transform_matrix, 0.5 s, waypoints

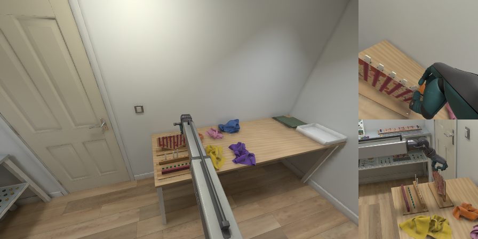R 904 -80 1018, -6 0 -100, 99 -9 -6, 3, tips 17 31 104, 18 64 105, 7 35 85, -8 30 76, -18 32 66. Base. Camera 43 150 1694, 83 -20 -51, -23 -97 0
matrix: 0.093 0.994 -0.061 0.904 0.996 -0.093 0.003 -0.080 -0.003 -0.061 -0.998 1.018; gripper: 0.003; thumb: 0.017 0.031 0.104; index: 0.018 0.064 0.105; middle: 0.007 0.035 0.085; ring: -0.008 0.030 0.076; little: -0.018 0.032 0.066
base: 0.000 0.000 0.000

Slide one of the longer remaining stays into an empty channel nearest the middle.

matrix: 0.093 0.994 -0.062 0.813 0.996 -0.093 0.003 -0.122 -0.002 -0.062 -0.998 1.013; thumb: 0.017 0.032 0.104; index: 0.018 0.064 0.104; middle: 0.006 0.036 0.087; ring: -0.008 0.032 0.078; little: -0.018 0.033 0.070
